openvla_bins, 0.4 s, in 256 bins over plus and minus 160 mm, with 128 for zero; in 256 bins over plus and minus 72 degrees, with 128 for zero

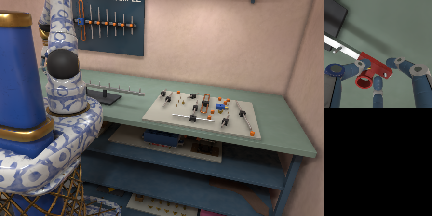R -604 -195 1291, -6 91 40, -97 -15 21, 33, tips 0 -24 146, 22 12 147, -22 12 147. Base. Camera 500, 6 -91 -41

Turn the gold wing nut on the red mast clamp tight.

145 128 123 133 50 94 61 128 126 129 128 128 128 128 128 128 128 128 128
